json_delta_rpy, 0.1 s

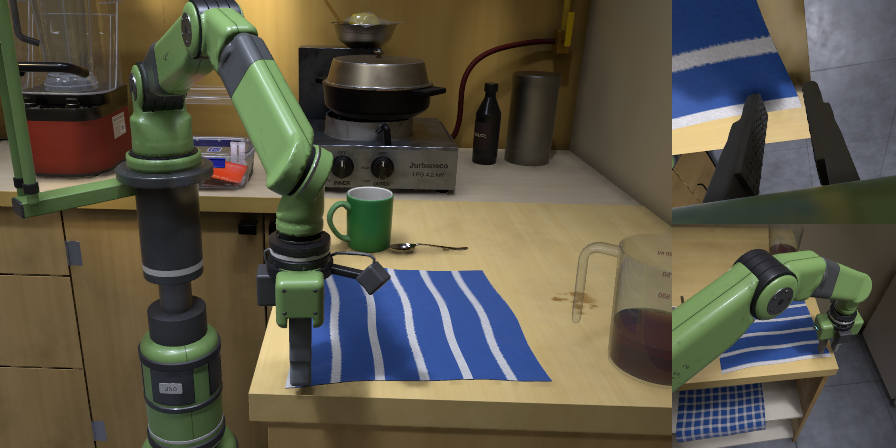R 539 -135 833, 0 0 -100, 77 -64 0, 30. Camera 1002 -519 1234, -68 64 -35, 68 73 1

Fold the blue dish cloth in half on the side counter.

{"arm": {"position": {"x": 0.3, "y": 0.0, "z": -3.8}}}
